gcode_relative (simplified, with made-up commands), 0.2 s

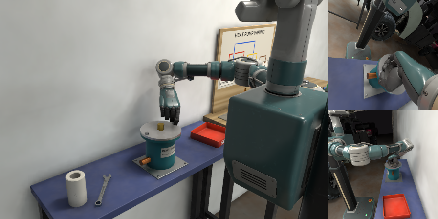R 504 -135 931, -5 3 -100, -83 55 6, 3, tips 18 34 106, 19 58 108, 7 45 62, -10 43 56, -22 41 51. Camera -198 606 1407, 66 -65 -38, -69 -72 2

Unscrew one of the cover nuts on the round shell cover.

G91 G1 X0.0 Y-0.2 Z0.6 A0.0 B0.0 C0.0 S0.0
